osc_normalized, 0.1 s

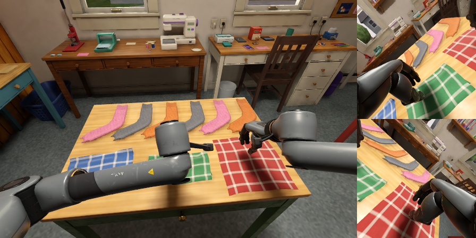R 497 -291 219, 0 -1 -100, 100 8 0, 26, tips 17 26 124, 25 68 125, 6 68 124, -13 40 66. L 493 -40 215, 1 0 -100, -100 7 -1, 26, tips 17 -25 124, 25 -68 125, 6 -68 124, -13 -40 67. Base. Head -5 41. Camera 134 -8 688, 75 -7 -66, -9 -100 0

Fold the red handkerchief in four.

[0.002, -0.069, -0.021, 0.000, 0.000, 0.000, 0.47, 0.000, 0.000, 0.000, 0.000, 0.000, 0.000, 0.000, 0.000, 0.000, 0.000, 0.000, 0.000, -0.001, -0.094, -0.014, 0.000, 0.000, 0.000, 0.46, 0.000, 0.000, 0.000, 0.000, 0.000, 0.000, 0.000, 0.000, 0.000, 0.000, 0.000, 0.000, 0.000, 0.000, 0.000, 0.000, 0.000]
